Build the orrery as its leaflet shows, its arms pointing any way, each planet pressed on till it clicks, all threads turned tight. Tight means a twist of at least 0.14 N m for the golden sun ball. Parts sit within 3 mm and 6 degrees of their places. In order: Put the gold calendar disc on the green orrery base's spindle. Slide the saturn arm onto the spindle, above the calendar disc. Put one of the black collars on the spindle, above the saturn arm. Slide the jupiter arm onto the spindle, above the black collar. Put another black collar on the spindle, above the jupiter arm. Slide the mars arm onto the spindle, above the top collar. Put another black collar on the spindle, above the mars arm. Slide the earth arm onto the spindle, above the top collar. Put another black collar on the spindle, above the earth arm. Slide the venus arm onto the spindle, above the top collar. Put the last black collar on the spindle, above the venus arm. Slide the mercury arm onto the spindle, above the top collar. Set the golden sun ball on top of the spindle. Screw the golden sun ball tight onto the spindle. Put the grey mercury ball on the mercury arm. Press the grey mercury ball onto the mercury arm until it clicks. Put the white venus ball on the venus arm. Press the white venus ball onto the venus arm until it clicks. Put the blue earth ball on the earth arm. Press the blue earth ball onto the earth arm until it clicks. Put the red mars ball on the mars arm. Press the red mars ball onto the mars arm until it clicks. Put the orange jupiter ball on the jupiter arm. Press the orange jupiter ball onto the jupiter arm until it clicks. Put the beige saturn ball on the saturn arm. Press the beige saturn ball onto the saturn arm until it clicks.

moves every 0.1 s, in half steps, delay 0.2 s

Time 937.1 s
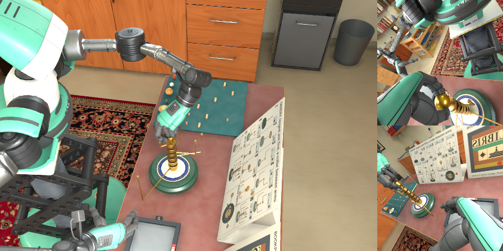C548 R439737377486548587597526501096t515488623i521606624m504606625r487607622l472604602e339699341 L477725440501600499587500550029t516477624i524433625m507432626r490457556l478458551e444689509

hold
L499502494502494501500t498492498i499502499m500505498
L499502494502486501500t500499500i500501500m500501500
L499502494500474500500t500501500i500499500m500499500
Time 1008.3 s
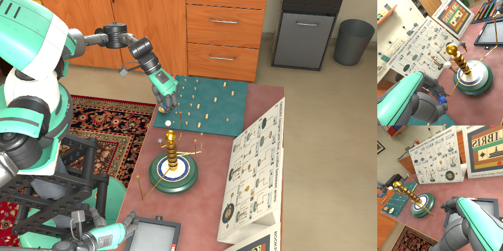C548 R439737377486548586597526501096t515488623i521606624m504606625r487607622l472604602e339700341 L474728473499600500423499564010t515466624i524441626m506441625r490459557l478459551e426714557

L564474423
L569480422500500497500
L570492425
L564502429
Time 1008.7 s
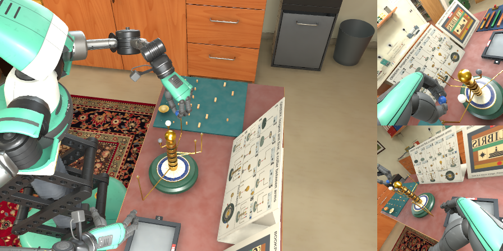C548 R439737377486548587597526501096t515488623i521606624m504606625r487607622l472604602e338700341 L487720456499600501424499564010t515466624i524441626m506441625r490458556l478458551e438709538

L536516441
L504524457
L494520479
hold
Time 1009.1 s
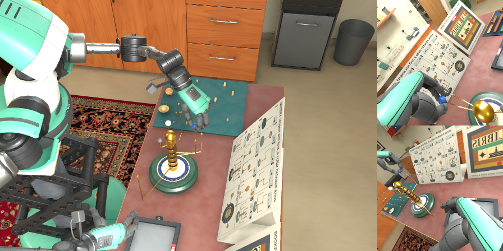C548 R439737377486548587597526501096t515488623i521606624m504606625r487607622l472604602e339700341 L497721442499600501424499564010t515466624i524441626m506441625r490458556l478458551e442707525

L500504500
hold
hold
hold
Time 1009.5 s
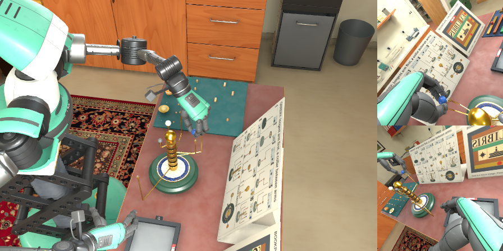C548 R439737377486548587597526501096t515488623i521606624m504606625r487607622l472604602e338700341 L496722441500600500423500564010t515466624i524441626m506441625r490458556l478458551e442707525

L499508494
L500514487
L503516490
L505512497
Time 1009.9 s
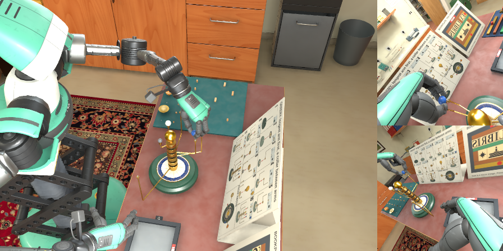C548 R439737377486548587597526501096t515488623i521606624m504606625r487607622l472604602e339700341 L496724439500600500423500564010t515466624i524441626m506441625r490458556l478458551e442708524

L504510501
L504510501
L503510500
L500510500
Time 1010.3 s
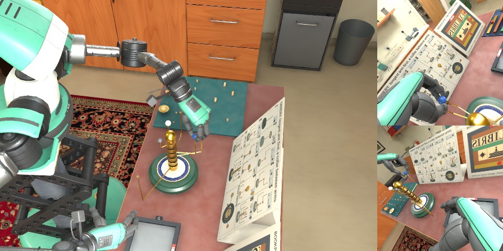C548 R439737377486548587597526501096t515488623i521606624m504606625r487607622l472604602e339700341 L497726439500600500423500564010t515466624i524441626m506441625r490458556l478458551e442709524

Lt500489497m500505498r500499500
hold
hold
Lt500494499i499504499m500503499
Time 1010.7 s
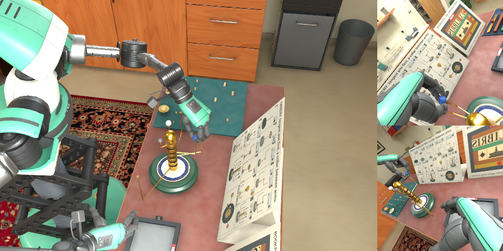C548 R439737377486548587597526501096t515488623i521606624m504606625r487607622l472604602e339700341 L497727439500600500423500564011t515467624i524441626m506441625r490457556l478458551e442709524

Lt501500500i500499500m499500500r500501500
Lt500501500m500499500
Lt500501500i500498500m500498500
Lt500502500i500498500m500497500
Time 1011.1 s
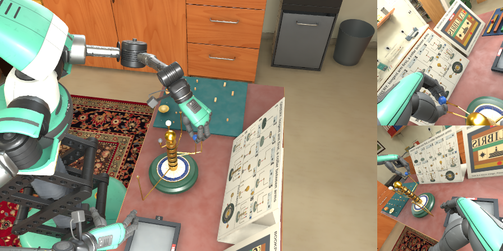C548 R439737377486548587597526501096t515488623i521606624m504606625r487607622l472604602e339700341 L497727439500600500423500564013t515468624i524440626m506441625r490458556l478458551e442709524

Lt500502500i500497500m500497500
Lt500505500i500494500m500494500r500500503l500501503
Lt500503500r500501503
Li500497500r500501507l501502506
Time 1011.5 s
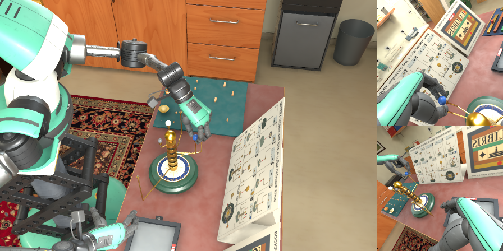C548 R439737377486548587597526501096t515488623i521606624m504606625r487607622l472604602e339700341 L497727439500600500423500564019t515471624i524436626m506437625r490458557l478459551e442709524

Ll500501503
L497492500e503486503
L497472500r500500502l500500502
L497468500t500495500i500507500m500505500r500500503l501501504
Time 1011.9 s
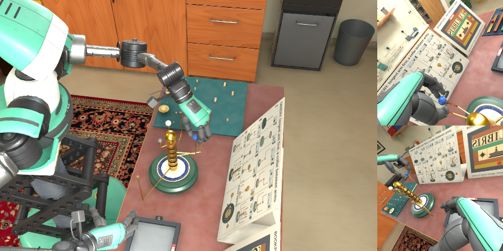C548 R439737377486548587597526501096t515488623i521606624m504606625r487607622l472604602e339700341 L497726439500600500423500564025t515473624i524433626m506433625r490459563l478460556e442708524

hold
Lt500495500i500507500m500505500
L500506500t500496500i500507499m500505500
L500508500t500496500i500507500m500505500
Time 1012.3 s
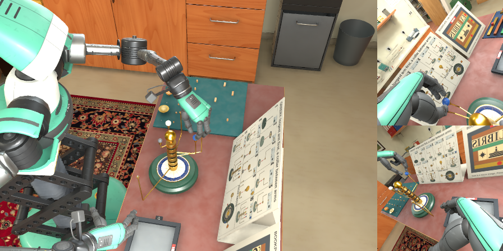C548 R439737377486548587597526501096t515488623i521606624m504606625r487607622l472604602e338700341 L497722439500600500423500564014t515468624i524440626m506438625r490460566l479461560e443706524

Lt500496500i500507500m500505500
L504508501499500504500t500495500i499506500m500506500
L516514500500500516500t500495500m500505500
L517518498502500517500t500495500m500501500
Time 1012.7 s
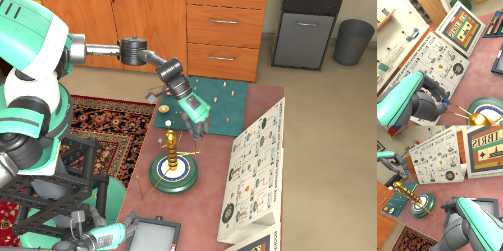C548 R439737377486548587597526501096t515488623i521606624m504606625r487607622l472604602e338700341 L497723439499600500423499564003t515464624i524447626m506444626r490459566l479461560e443707524

L510518498502500510500t500495500
L500516500t500497499i500503499m500503499
L497518500t501493497i499505498m500505498r500500498l500499498
L497522500r500500497l501500497
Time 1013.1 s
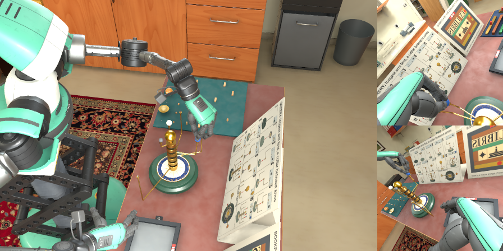C548 R439737377486548587597526501096t515488623i521606624m504606625r487607622l472604602e339700341 L499725438491600501424493564000t515460625i524449626m506445626r490459566l479461560e443706520

L497526500
L496526502r500500497l500500498
L496524502
hold
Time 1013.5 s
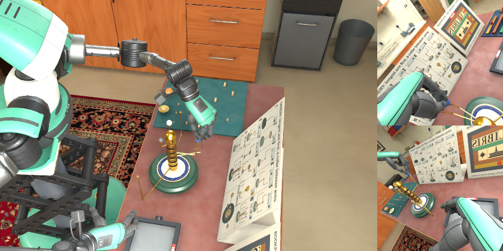C548 R439737377486548587597526501096t515488623i521606624m504606625r487607622l472604602e339700341 L500725438492600500424494564000t515460624i524451625m506445625r490460563l479461556e443706520

Lr500499498l500499499
hold
L496520502
L496510502
L497506500t501495498i499503499m500504498
L497504500t501501500i500497500m500500499r500500502l501500501
L492498501498502496500t500506501i502489502m500495500l500500502
